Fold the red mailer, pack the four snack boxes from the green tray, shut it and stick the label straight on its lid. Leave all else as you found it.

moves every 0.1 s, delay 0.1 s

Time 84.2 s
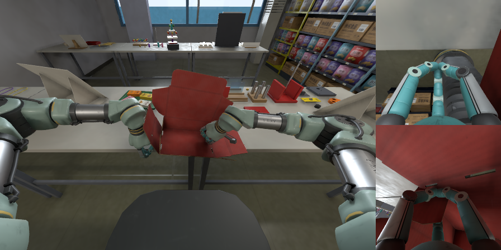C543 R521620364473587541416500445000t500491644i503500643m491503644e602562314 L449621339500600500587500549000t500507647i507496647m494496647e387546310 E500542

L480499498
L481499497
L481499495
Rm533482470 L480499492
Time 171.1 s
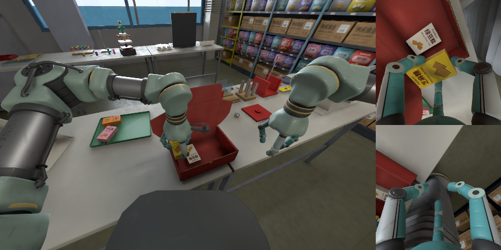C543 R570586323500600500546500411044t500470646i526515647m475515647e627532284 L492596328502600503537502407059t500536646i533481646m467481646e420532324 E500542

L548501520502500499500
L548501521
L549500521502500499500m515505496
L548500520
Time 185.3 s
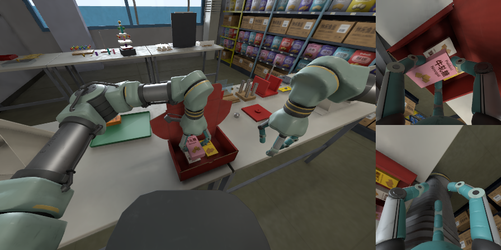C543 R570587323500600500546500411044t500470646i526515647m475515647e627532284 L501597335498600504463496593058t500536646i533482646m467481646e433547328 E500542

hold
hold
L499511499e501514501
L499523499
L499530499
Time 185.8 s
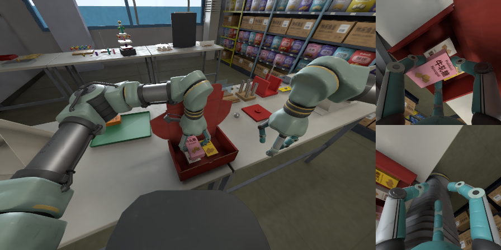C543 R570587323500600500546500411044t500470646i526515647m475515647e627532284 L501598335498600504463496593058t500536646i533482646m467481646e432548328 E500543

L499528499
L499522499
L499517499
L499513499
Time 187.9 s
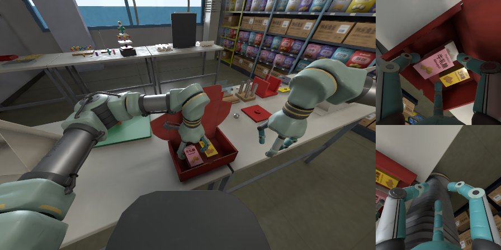C543 R570588323500600500546500411044t500470646i526515647m475515647e627533284 L499603334498600504461496592084t500550646i543475646m457475646e430553328 E500542

L447488473497487499500
L444492474498485499500
L442495477499482499500
L442498481499480500500
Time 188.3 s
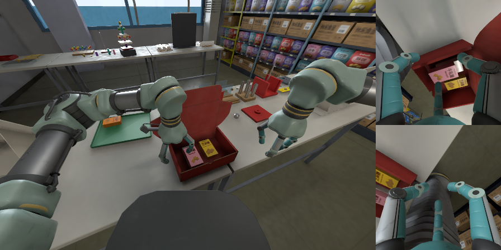C543 R570588323500600500546500411044t500470646i526515647m475515647e627533284 L482598325500600501448499585086t500551646i544475646m456474646e413552324 E500542

L441499484499479500500e446509472
L441499487499480500500e447510468
L441501498499479500500e448506464
L441501510500478501500e453502463
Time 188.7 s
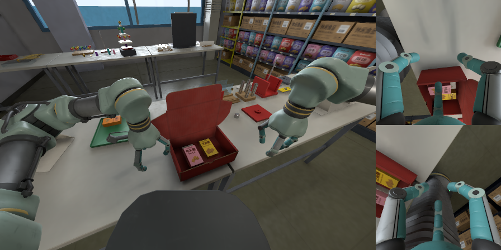C543 R570587323500600500546500411044t500470646i526515647m475515647e628532284 L461596320501600500428500570086t500551646i544475646m456474646e393554314 E500542

L442501519500478501500
L443502521500478501500
L445502525501478500500
L448502529502479500500
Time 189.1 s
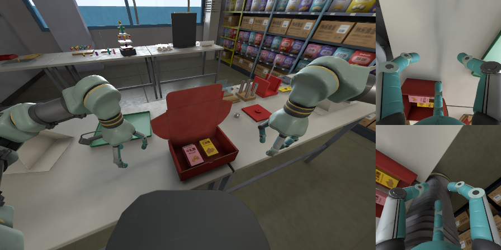C543 R570586323500600500546500411044t500470646i526515647m475515647e628532284 L440597325500600500412500547086t500551646i544475646m456474646e376555300 E500542

L454502536503481500500
L460502543505483501500
L463502547506483501500
L464502548506483501500
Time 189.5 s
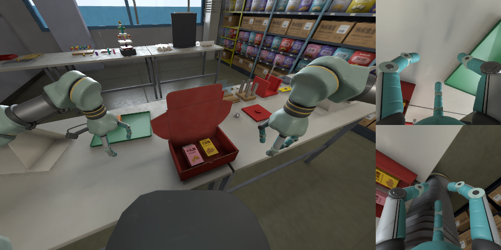C543 R570586323500600500546500411044t500470646i526515647m475515647e628532284 L422598338500600503403500524086t500551646i544475646m456474646e370555292 E500542

L464501548506483501500
L465501548506484501500
L465501548507484501500
L465501548507483500500
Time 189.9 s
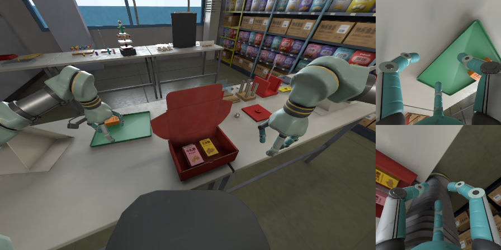C543 R570586323500600500546499411044t500470646i526515647m475515647e628532284 L409599356498600509400498503086t500551646i544475646m456474646e371555294 E500542

L465502548507483500500
L465502549506483500500
L465502549506484501500
L466502548506484501500
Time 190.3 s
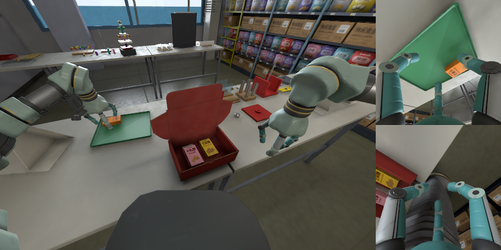C543 R570586323500600500546500411044t500470646i526515647m475515647e628532284 L396600374496599516402499482086t500551646i544475646m456474646e375556299 E500542

L469506544505488501500
L472512540504492501500
L480512529
L490507515
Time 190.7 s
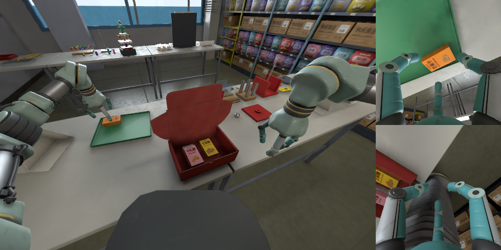C543 R570586323500600500546500411044t500470646i526515647m475515647e628532284 L383603390493598520406500466086t500551646i544475646m456474646e386556309 E500542

hold
hold
L501498499
hold
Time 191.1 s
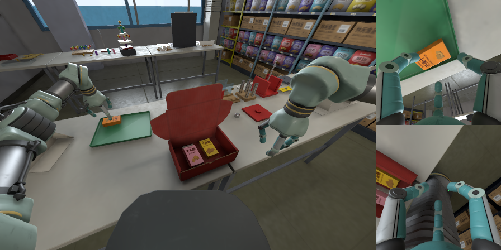C543 R570586323500600500546500411044t500470646i526515647m475515647e628532284 L381605394492597521406500465086t500551646i544475646m456474646e390556312 E500542

hold
hold
hold
hold
L501498497
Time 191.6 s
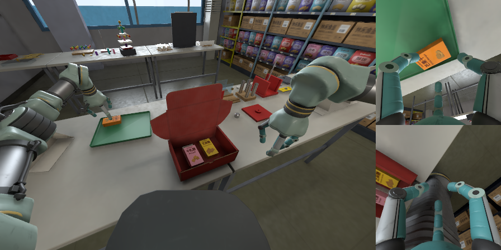C543 R570586323500600500546499411044t500470646i526515647m475515647e628532284 L381605395492597521406499465086t500551646i544475646m456474646e390556312 E500542

hold
hold
hold
L500511499498500499500t500499500i499501500m501501500
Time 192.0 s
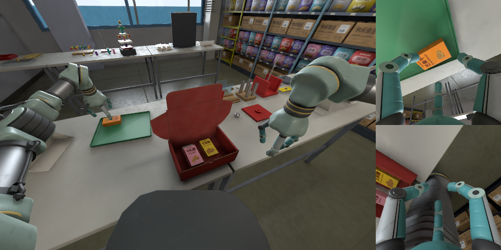C543 R570586323500600500546499411044t500470646i526515647m475515647e628532284 L381605394492597521406499465086t500551646i544475646m456474646e390556312 E500542

L500522500496500499500t500495500i494504500m506503500
L501529501496501498500t500497500i498501500m503501500
L501527500497501499500t500495500i495503500m506503500
L500521499498500499500t500501500i501499500m499500500
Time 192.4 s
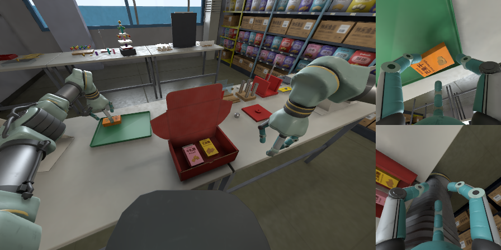C543 R570586323500600500546499411044t500470646i526515647m475515647e628532284 L381613395494598517406500466078t500547646i540477646m459476646e394558314 E500542

L500516498t500497500i497502500m503502500
L500509498t500495500i496502500m504503500
hold
Lt500496500i496502500m504502500
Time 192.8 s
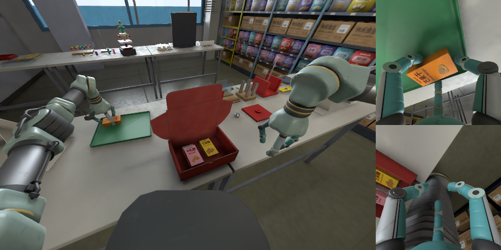C543 R570586323500600500546499411044t500470646i526515647m475515647e628532284 L381619395494599515406500465070t500543646i537478647m463479646e397560316 E500542

Lt500496500i496503500m504502500
Lt500496500i496503500m504502500
Lt500499500i498501500m502501500
Lt500496499i493504498m507504498
Lt500491498i487507496m513507496
Lt500489498i485508496m514508496
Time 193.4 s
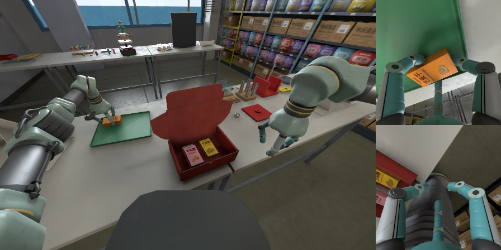C543 R570586323500600500546500411044t500470646i526515647m475515647e628532284 L381619395494599515406500465064t500540646i534480647m466480646e397561316 E500542

L501497498t500490498
L501489498
L501479497i487506497
L504465493
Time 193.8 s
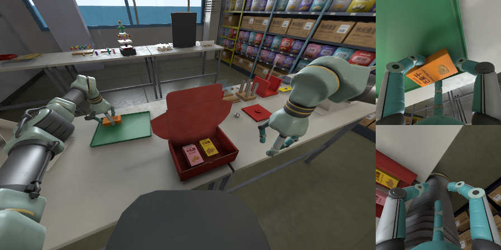C543 R570586323500600500546499411044t500470646i526515647m475515647e628532284 L381618395494599515406500465061t500539646i533481646m467481646e398560316 E500542

L508459487500501500500
L515465476499505500500
L522480467498509500500
L528491459497513500500
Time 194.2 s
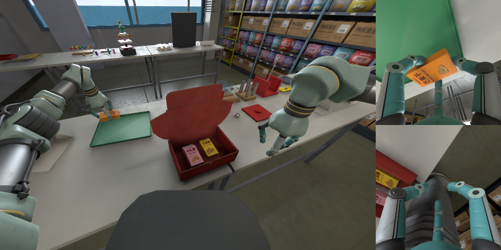C543 R570586323500600500546499411044t500470646i526515647m475515647e628532283 L383606392494599516406499467061t500538646i533481646m467481646e390555312 E500542

L532495454496515499500
L534494451496517499500
L536494450496517499500
L536494450496517500500
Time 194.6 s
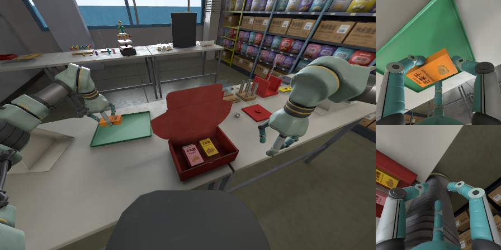C543 R570586323500600500546499411044t500470646i526515647m475515647e628532284 L394603377496599513401498484061t500538646i533481646m467481646e378556302 E500542

L536494450495517500500
L536494450495517500500
L536494451495517499500
L536494451495517499500
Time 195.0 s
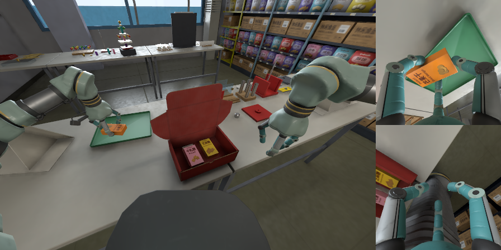C543 R570586323500600500546499411044t500470646i526515647m475515647e628532284 L407601359498600509400497506061t500538646i533481646m467481646e372555295 E500542

L536493451495518499500
L536493451496518499500
L535493451496517499500
L538493455496518500500
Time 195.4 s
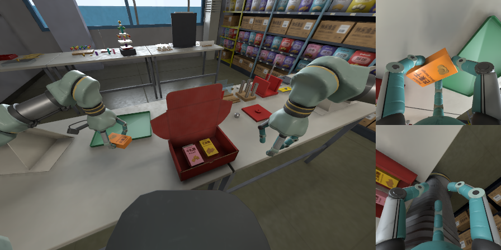C543 R570586323500600499546499411044t500470646i526515647m475515647e628532284 L420599341499600504404498527061t500538646i533481646m467481646e370554292 E500542

L544493462497521500500
L551494470498524500500
L555494474499525500500
L556494477499526500500
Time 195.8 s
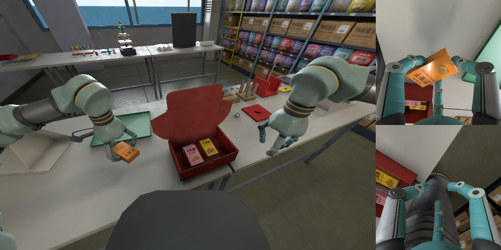C543 R570586323500600500546499411044t500470646i526515647m475515647e628532284 L435597327500600501414499551061t500538646i533481646m467481646e374554298 E500542

L556493477499526499500i486506496m514506497e543501538
L556494484500525499500e548502538
L557496496502523498500
L557498508503521497500
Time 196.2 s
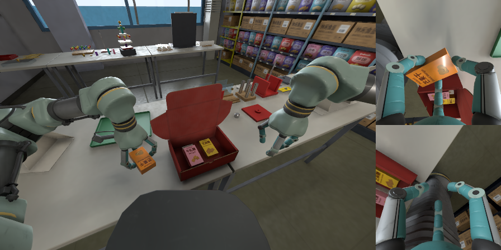C543 R570586323500600500546499411044t500470646i526515647m475515647e628532284 L456596319500600500435500576061t500538646i533481646m467481646e389553311 E500542

L557497514503520497500
L556498516503518497500
L554498517503514497500
L551499518503509497500
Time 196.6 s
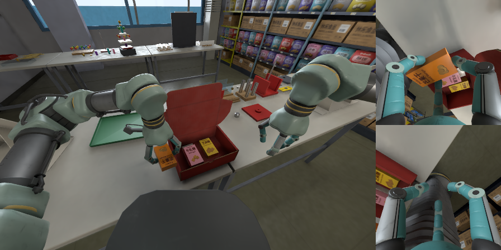C543 R570586323500600499546499411044t500470646i526515647m475515647e627532284 L477594323503600503456498590061t500538646i533481646m467481646e407551322 E500542

L548500520
L546501521502501498500
L546500521502500498500
L546500521502500497500
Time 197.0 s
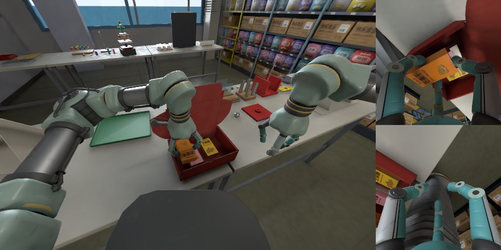C543 R570586323500600500546500411044t500470646i526515647m475515647e627532284 L495595331505600505464497593061t500538646i533481646m467481646e424550327 E500542

L546500521
L546501521502500498500
L546500521502500498500
L537500517502500498500
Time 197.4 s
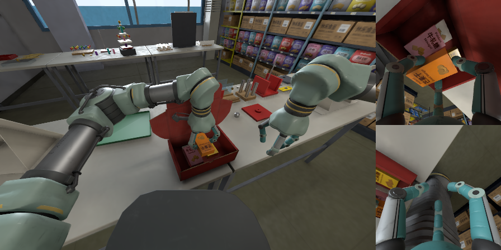C543 R570586323500600500546500411044t500470646i526515647m475515647e627532284 L512595339508599507463497593061t500538646i533481646m467481646e439550329 E500542

L520499509
hold
hold
L498498499
